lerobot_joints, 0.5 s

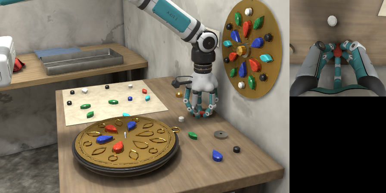R joints 6 70 57 0 53 -41, 749 -73 13, 0 0 -100, 82 57 0, 29, tips 0 -23 147, 23 -7 147, 12 16 147, -14 19 148, -19 -6 147. Torso joints 748. Base. Camera 258 -916 470, 30 88 -38, 94 -33 -3
{"j1.pos": 6.2, "j2.pos": 69.6, "j3.pos": 57.5, "j4.pos": 0.1, "j5.pos": 52.7, "j6.pos": -41.0, "grip.pos": 18, "thumb_x.pos": 0.0, "thumb_y.pos": -22.9, "thumb_z.pos": 147.4, "index_x.pos": 22.7, "index_y.pos": -7.0, "index_z.pos": 147.4, "middle_x.pos": 12.1, "middle_y.pos": 16.3, "middle_z.pos": 147.3, "ring_x.pos": -14.1, "ring_y.pos": 19.4, "ring_z.pos": 147.5, "little_x.pos": -19.2, "little_y.pos": -6.2, "little_z.pos": 147.3, "t1.pos": 748.4, "forward.pos": 0.0, "left.pos": 0.0, "turn_left.pos": 0.0}

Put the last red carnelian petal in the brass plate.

{"j1.pos": 6.5, "j2.pos": 66.5, "j3.pos": 60.8, "j4.pos": 0.1, "j5.pos": 52.5, "j6.pos": -41.3, "grip.pos": 7, "thumb_x.pos": 0.0, "thumb_y.pos": -14.9, "thumb_z.pos": 144.1, "index_x.pos": 11.9, "index_y.pos": -4.1, "index_z.pos": 142.3, "middle_x.pos": 6.9, "middle_y.pos": 8.9, "middle_z.pos": 142.7, "ring_x.pos": -8.0, "ring_y.pos": 10.3, "ring_z.pos": 142.4, "little_x.pos": -10.7, "little_y.pos": -3.2, "little_z.pos": 142.7, "t1.pos": 748.5, "forward.pos": 0.0, "left.pos": 0.2, "turn_left.pos": 0.0}
